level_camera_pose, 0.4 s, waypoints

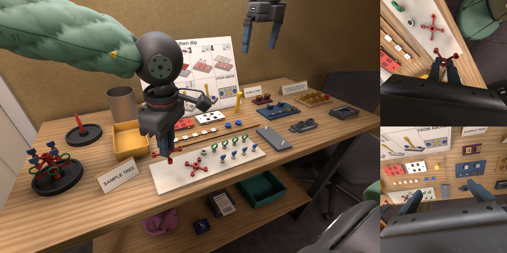R 227 124 623, 0 100 0, 88 0 48, 110. L -56 292 315, 0 100 0, -41 0 -91, 18. Camera 391, 0 58 81, 100 0 0
R557531406500600500588500548110 L486573329500600500459500409018

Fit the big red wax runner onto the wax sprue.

L470562337500600500450500413000
